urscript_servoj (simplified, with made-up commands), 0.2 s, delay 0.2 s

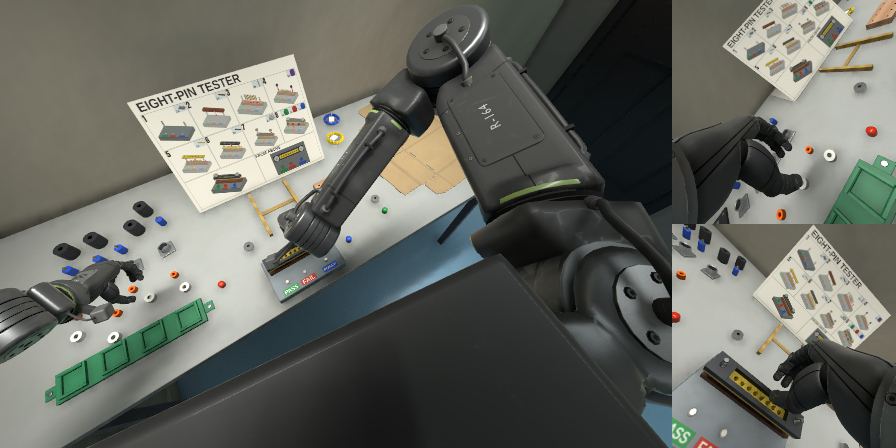R joints 99 22 -130 131 33 -72 121, 396 -42 923, 0 0 -100, 99 14 0, 11, tips 13 27 104, 20 51 106, 5 51 105, -8 34 55, -18 33 50. L joints 87 85 -115 131 38 -44 57, 414 296 937, 0 0 -100, -98 20 0, 30, tips 13 -18 105, 20 -61 106, 6 -60 106, -8 -33 55, -18 -33 50. Torso joints 779. Base. Camera 115 -26 1433, 47 -21 -86, -40 -92 0
right: servoj([1.7250, 0.3775, -2.2677, 2.2790, 0.5719, -1.2494, 2.1044])
right: rq_move(221)
right: set_thumb([0.013, 0.027, 0.104])
right: set_index([0.020, 0.051, 0.106])
right: set_middle([0.005, 0.051, 0.105])
right: set_ring([-0.008, 0.034, 0.055])
right: set_little([-0.018, 0.033, 0.050])
left: servoj([1.5253, 1.4831, -2.0081, 2.2845, 0.6655, -0.7609, 0.9912])
left: rq_move(159)
left: set_thumb([0.013, -0.018, 0.105])
left: set_index([0.020, -0.061, 0.106])
left: set_middle([0.006, -0.060, 0.106])
left: set_ring([-0.008, -0.033, 0.055])
left: set_little([-0.018, -0.033, 0.050])
set_torso([0.779])
set_base([0.000, 0.000, 0.0000])

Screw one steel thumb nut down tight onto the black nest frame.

right: servoj([1.7395, 0.4150, -2.2986, 2.2944, 0.5277, -1.1936, 2.0580])
right: rq_move(202)
right: set_thumb([0.013, 0.022, 0.104])
right: set_index([0.020, 0.056, 0.106])
right: set_middle([0.005, 0.057, 0.105])
left: servoj([1.5188, 1.4434, -2.0040, 2.2858, 0.6427, -0.7836, 1.0378])
left: rq_move(144)
left: set_thumb([0.013, -0.014, 0.105])
left: set_index([0.020, -0.066, 0.106])
left: set_middle([0.006, -0.065, 0.106])
left: set_little([-0.017, -0.033, 0.050])
set_base([0.000, 0.000, 0.0001])
